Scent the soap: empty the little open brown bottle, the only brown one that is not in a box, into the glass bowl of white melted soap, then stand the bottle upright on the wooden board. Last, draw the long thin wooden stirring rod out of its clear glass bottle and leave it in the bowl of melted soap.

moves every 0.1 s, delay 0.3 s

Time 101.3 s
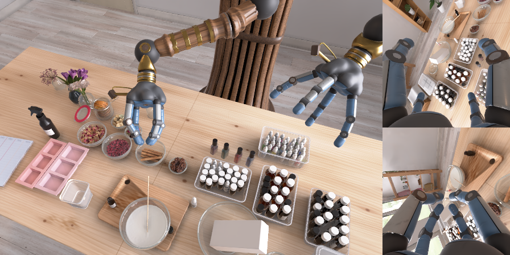C552 R461669371499551414571561536026t500478679i523500679m500523679r477500679e556611471 L578643373440565453438499578195t500610679i610500679m500390679r390500679e708607462

done
